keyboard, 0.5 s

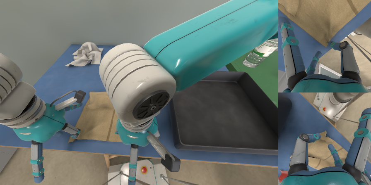R -5 303 84, 0 100 0, -99 0 11, 32, tips 0 -22 123, 96 0 109, 0 23 123, -96 0 109. L -205 306 91, 1 100 0, 99 -1 -11, 30, tips 0 21 123, 94 0 111, 0 -22 124, -96 0 108. Base. Head -9 52. Camera 344, 0 79 62, 100 0 0

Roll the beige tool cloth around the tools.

R> d2 f18 w4 x9 thumb 0 5 -1 index 1 0 -1 middle 0 -5 -1 ring 2 0 2 L> d7 f17 w4 x6 thumb 0 -1 0 middle 0 1 0 ring 0 0 1
